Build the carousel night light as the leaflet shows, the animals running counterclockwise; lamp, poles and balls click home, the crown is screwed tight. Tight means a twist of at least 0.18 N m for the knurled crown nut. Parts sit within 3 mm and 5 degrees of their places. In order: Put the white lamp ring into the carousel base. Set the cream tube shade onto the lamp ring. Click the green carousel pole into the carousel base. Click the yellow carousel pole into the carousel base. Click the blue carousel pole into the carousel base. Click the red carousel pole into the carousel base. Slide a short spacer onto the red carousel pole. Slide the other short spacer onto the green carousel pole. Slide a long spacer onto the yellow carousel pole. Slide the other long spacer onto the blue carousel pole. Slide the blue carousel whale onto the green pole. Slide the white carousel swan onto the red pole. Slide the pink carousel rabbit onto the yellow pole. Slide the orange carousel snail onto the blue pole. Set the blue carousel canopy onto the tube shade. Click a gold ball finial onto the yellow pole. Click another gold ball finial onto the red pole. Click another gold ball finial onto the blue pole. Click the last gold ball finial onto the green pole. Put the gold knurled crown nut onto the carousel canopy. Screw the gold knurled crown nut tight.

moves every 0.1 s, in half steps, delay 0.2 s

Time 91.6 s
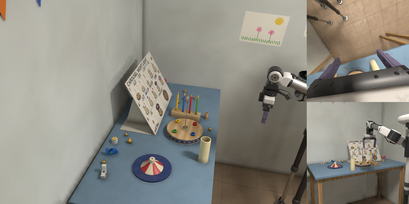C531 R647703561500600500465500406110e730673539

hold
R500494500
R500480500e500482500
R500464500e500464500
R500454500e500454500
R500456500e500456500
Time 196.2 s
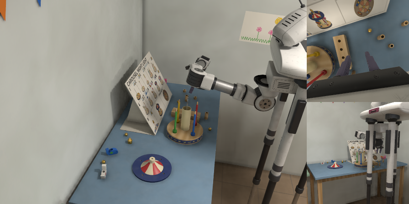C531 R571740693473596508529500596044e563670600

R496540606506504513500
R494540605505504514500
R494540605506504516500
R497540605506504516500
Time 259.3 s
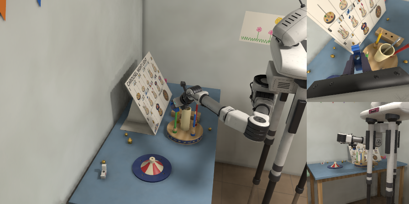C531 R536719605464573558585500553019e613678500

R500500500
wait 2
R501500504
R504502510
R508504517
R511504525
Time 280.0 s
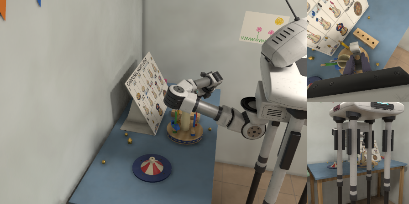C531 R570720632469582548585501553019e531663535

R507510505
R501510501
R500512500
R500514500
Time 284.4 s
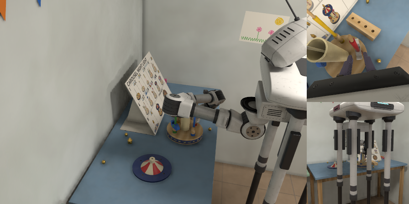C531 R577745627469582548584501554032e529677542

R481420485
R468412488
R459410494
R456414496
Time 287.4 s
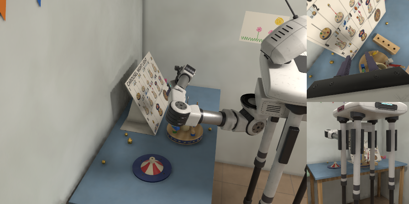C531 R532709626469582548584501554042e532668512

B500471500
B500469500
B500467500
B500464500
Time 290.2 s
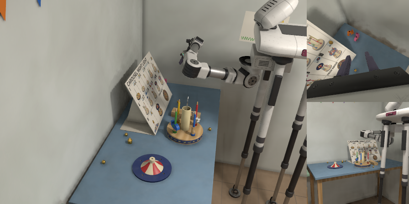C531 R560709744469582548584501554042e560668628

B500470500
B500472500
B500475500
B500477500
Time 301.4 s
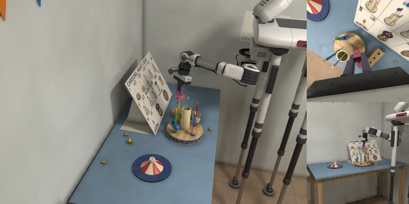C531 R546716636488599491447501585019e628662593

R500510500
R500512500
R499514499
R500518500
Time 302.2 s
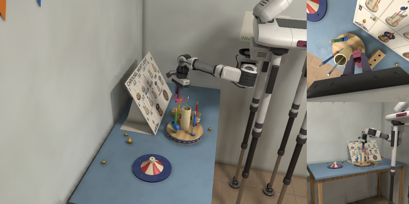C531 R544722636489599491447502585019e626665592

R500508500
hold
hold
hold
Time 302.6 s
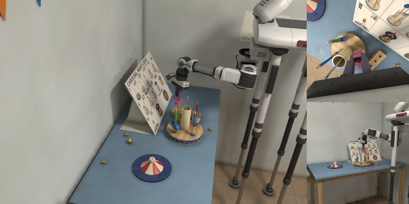C531 R544725636489599491447502585019e626666592

R500504500
R500510500
R500524500
R501540499
R500558500
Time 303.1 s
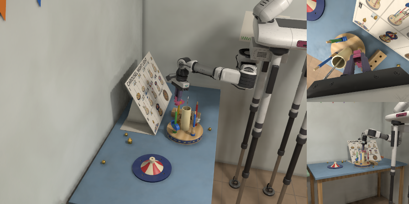C531 R544726636489599491447502585019e626666592

R500568500
R501562499
R501548499
R500532497
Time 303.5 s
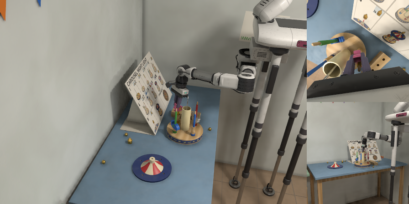C531 R544737636489599491447501585019e625672591

R500520497
R501510499
R501510499
hold
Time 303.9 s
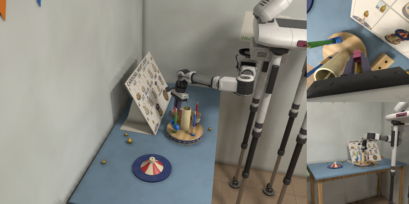C531 R544744636488599492447501585019e625675591

hold
R501506499
R501500499499500499513
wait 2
R500498500
hold
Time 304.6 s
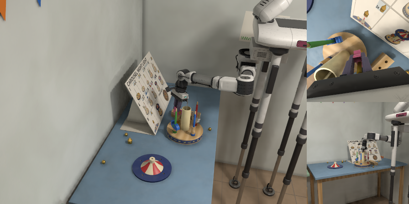C531 R544744636489599491447501585029e625675591

R500496500
R500494500
R500484500
R500472500
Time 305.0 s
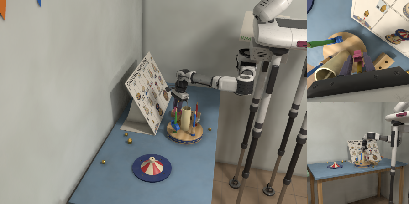C531 R544744636489599491447502585032e625675591

R500454500
R500440500
R500428503e504472504
R505426509
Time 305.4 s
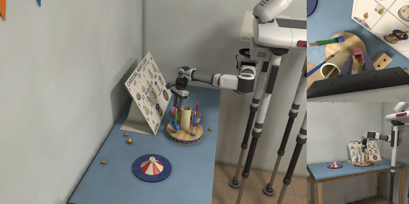C531 R544738636489599491447502585032e625672591

R513434521
R519446536501498499500
R528456555
R539464573501498499500
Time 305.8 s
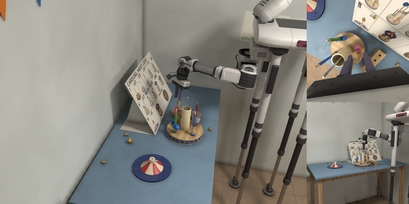C531 R546723638489599491447502585032e626665592

R545470586500496497500
R548476592500496497510
R543484593503498497500
R539490591503498497500e451500523
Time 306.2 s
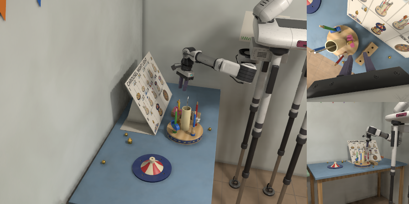C531 R553714653490599491445502584032e624658595

R535494595503496497500e432516529
R531498601503496497500e427504539
R526500603503496497500e428482554
R521500605502496496500e417496561
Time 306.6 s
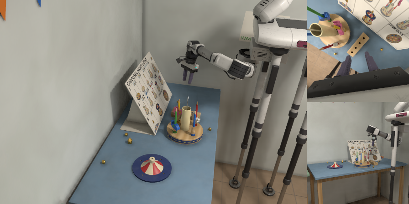C531 R562712673491599492443501582042e613657601

R514500603e412514566
R506500599503498497500e421508571
R500500602503496497500e431492578
R496500606503496497500e434486589
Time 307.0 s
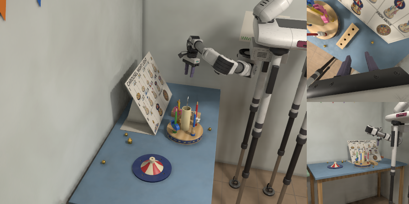C531 R566712695493600493441502581042e596656613

R487500608503496497500e431508594
R479500605503496500500e433528593
R471502599503496500500e446522592
R465500593501496499500e460508590
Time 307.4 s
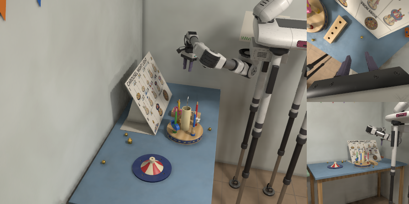C531 R565711718495600495439501579042e581655632

R460500593503496497500
R453500594504496499500
R444500590503496500500
R439500587503496500500
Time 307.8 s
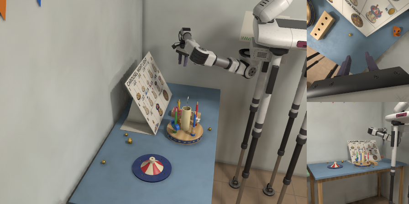C531 R557712739497600496436502577042e571658652

R438506580
R439512573503498500500
R440526565503498500500
R440542559503498500500
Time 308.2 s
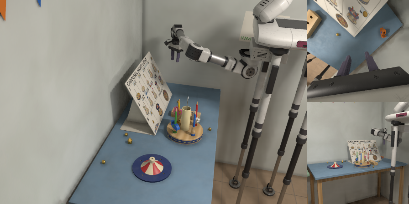C531 R545712757498600497434501575042e567660672

R443564551503498500500
R447578542503498500500
R451584536503498500500
R453584531
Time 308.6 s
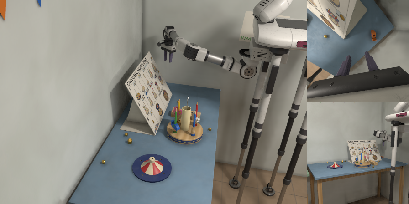C531 R533721771500600498433501574042e566667688

R453588531501498501500
R453590534
R456588532501498501500
R460578528
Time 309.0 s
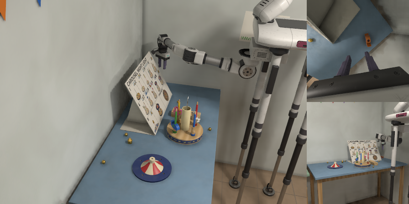C531 R523739778500600499432501573042e567678700

R468560521
R475540514501500501500
R483524508
R491512502
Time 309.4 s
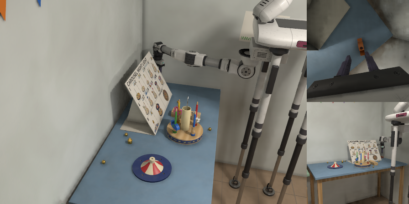C531 R516755785501600499431501572042e572689715

R496504501501500501500
hold
hold
hold
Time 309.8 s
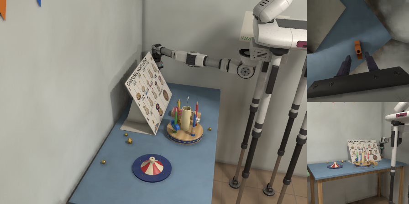C531 R514758786500600500431500572042e574692719

hold
R499504499
R499512499
R500528500
R500540503
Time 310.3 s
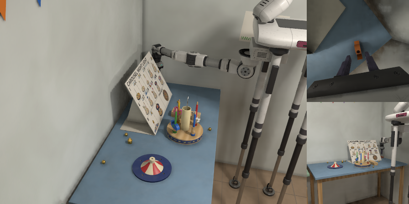C531 R513759786500600500431500572042e574692719

R499544501
R500542500
R500534500
R499522501
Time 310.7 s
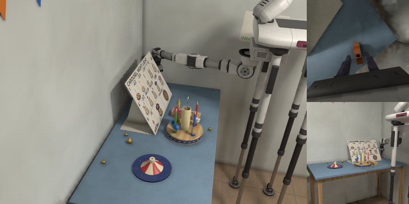C531 R513767786500600500431500572042e576696722

R500512500
R500506500
hold
hold
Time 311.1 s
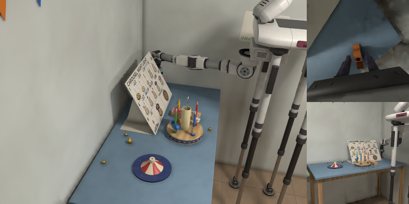C531 R513771786500600500431500572042e577699724

R500500500500500500460
R500500500500500500460
R500500500500500500460
hold
R500500500500500500460
hold
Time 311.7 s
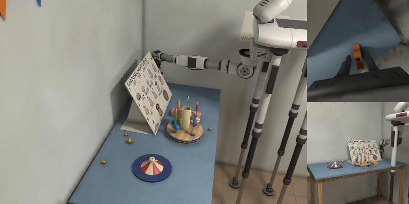C531 R513772786500600500431500572033e578699724

hold
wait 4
R500496500
R500488500
R500480500
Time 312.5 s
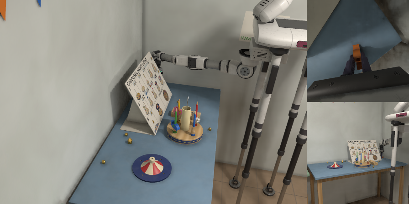C531 R513772786500600500431500572019e578699724

R501464499
R503450497
R507436493
R516430488
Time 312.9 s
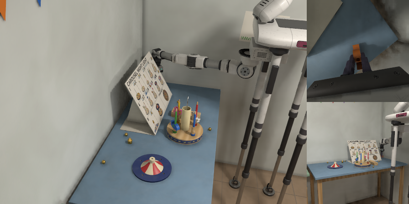C531 R513766786500600500431500572019e576696722

R529430479501502499500
R544434471
R557436459499502499500
R568436453499502499500
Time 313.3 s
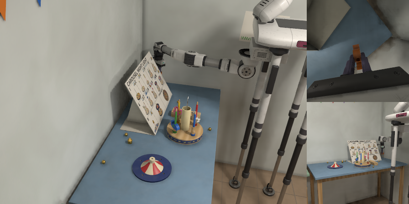C531 R517753783499600500431499573019e570687710

R571436447499504499500
R572434446
R571434444500502497500e496464423
R567434443500502497500
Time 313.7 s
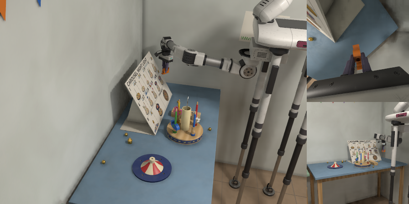C531 R532738772499600500433499574019e565677690

R563434441
R563432441499502499500
R561432440499504499500
R559432437
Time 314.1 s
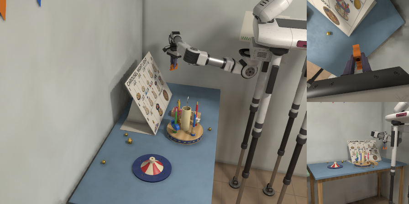C531 R545725762499600500434499575019e565668673

R554432435500502497500
R552436432500502497500
R548446430500504497500
R546458429499504499500
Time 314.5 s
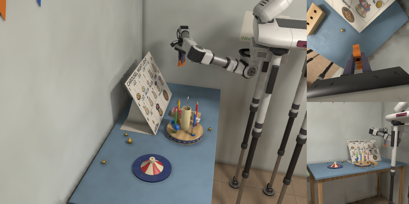C531 R559709746499600500435499576019e569659659

R547470420499504499500
R546482410e536504414
R543490402500504497500e542516406
R539496397e548522403
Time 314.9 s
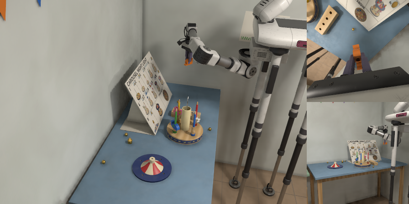C531 R569701730499600500438500578019e576654643

R534498397500504500500e556526404
R528500394500504500500
R521502392499504499500e582518405
R516504392500504497500e595508412
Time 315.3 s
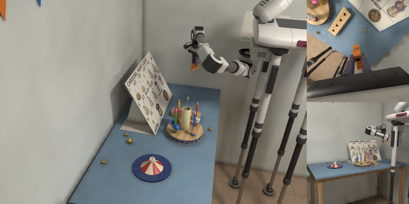C531 R578701708499600500440499580019e586658622

R511508393e609504415
R506514393500504500500e613510425
R499518394e612508439
R493520393500504500500e609512451
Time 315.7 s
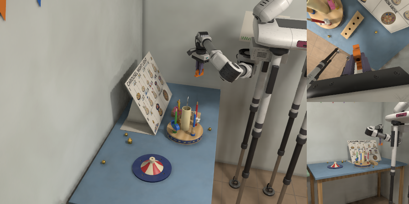C531 R581702685500600500441500581019e606662603

R489522395e605508462
R484524393499502501500e598510471
R480522394499504501500e579524477
R477522397e569514487
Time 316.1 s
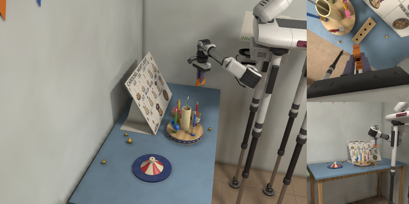C531 R580707662500600501443500582019e630664591

R473520401e560496495
R471520405499502501500e543502497
R469518409499504501500
R471518413
